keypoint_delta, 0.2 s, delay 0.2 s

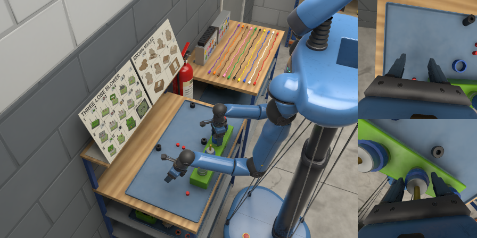R 192 1450 1263, 0 100 0, -30 0 95, 70. L -64 1429 1001, -37 91 21, 49 0 87, 58. Base. Camera 1557, -1 71 70, 100 2 0

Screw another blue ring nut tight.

R499500499523500511479501490 L500500500 B500500500
